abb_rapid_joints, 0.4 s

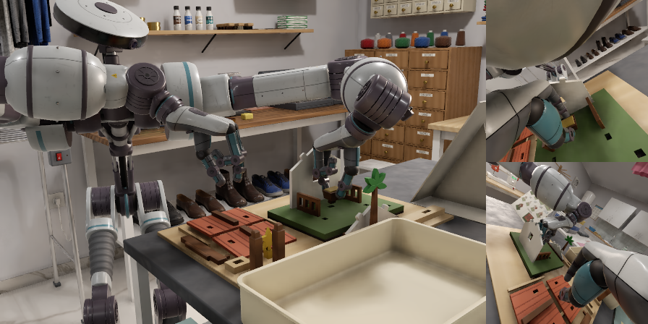R joints 142 25 -96 122 60 -47 60, 591 216 131, 13 22 -97, 53 80 26, 6, tips 21 39 154, 23 77 155, 9 54 93. L joints -33 111 68 94 131 -114 -123, 576 463 73, -9 -3 -100, 90 43 -10, 11, tips 21 -35 153, 24 -77 154, 9 -56 78. Torso joints 290. Camera 1518 12 396, -94 24 -24, 26 97 -3
T_ROB_R: MoveAbsJ [142.2,24.7,-96.0,122.4,60.4,-46.8,59.7], vmax, fine, tool0;
T_ROB_R: g_MoveTo 6.4;
T_ROB_R: Set_thumb [21.5,38.9,153.7];
T_ROB_R: Set_index [23.5,77.3,154.7];
T_ROB_R: Set_middle [8.9,54.0,92.6];
T_ROB_L: MoveAbsJ [-33.3,111.1,68.2,94.3,131.3,-114.3,-123.5], vmax, fine, tool0;
T_ROB_L: g_MoveTo 10.7;
T_ROB_L: Set_thumb [21.4,-35.4,152.8];
T_ROB_L: Set_index [23.5,-77.0,154.4];
T_ROB_L: Set_middle [8.8,-56.1,78.4];
Set_torso [290.3];

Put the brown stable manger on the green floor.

T_ROB_R: g_MoveTo 6.8;
T_ROB_R: Set_thumb [21.5,39.0,153.7];
T_ROB_R: Set_index [23.4,77.2,154.7];
T_ROB_R: Set_middle [8.8,54.1,92.0];
T_ROB_L: MoveAbsJ [-33.5,111.1,67.6,95.3,129.9,-113.7,-123.4], vmax, fine, tool0;
T_ROB_L: g_MoveTo 0.0;
T_ROB_L: Set_thumb [21.7,-44.1,151.0];
T_ROB_L: Set_index [24.4,-68.0,152.0];
T_ROB_L: Set_middle [8.8,-56.1,78.3];
